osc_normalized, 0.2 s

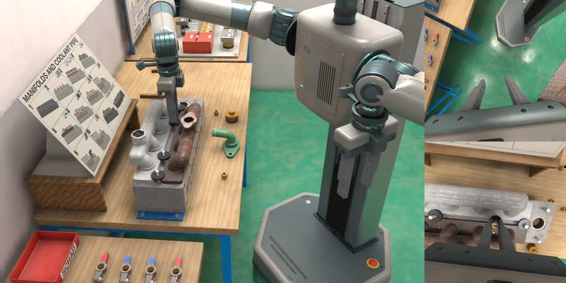R 505 -256 154, 0 0 -100, -61 -79 0, 17. L 354 404 288, 0 0 -100, -100 2 0, 58. Base. Camera 955 901 970, -36 -71 -60, -88 48 -4

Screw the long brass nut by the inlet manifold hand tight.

[0.000, 0.000, 0.000, -0.007, -0.001, -0.689, 1.00, 0.000, 0.000, 0.000, 0.000, 0.000, 0.000, 0.10, 0.000, 0.000, 0.000]
